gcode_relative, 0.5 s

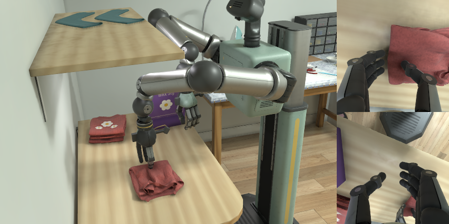R 333 -26 98, 0 -1 -100, -41 91 -1, 30, tips 0 -25 145, 23 23 147, 0 23 146, -23 22 147. L 538 127 38, -1 1 -100, -6 100 1, 36, tips 0 27 145, 23 -26 147, 0 -26 147, -23 -26 146. Base. Camera 708 1235 750, -21 -89 -41, -97 25 -5

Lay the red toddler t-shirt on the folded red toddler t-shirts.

T1 G91 G1 X0.0 Y0.0 Z0.0 A0.0 B0.0 C0.0 S30.7
T2 G91 G1 X-0.1 Y1.1 Z-16.4 A1.3 B-0.1 C0.0 S35.7
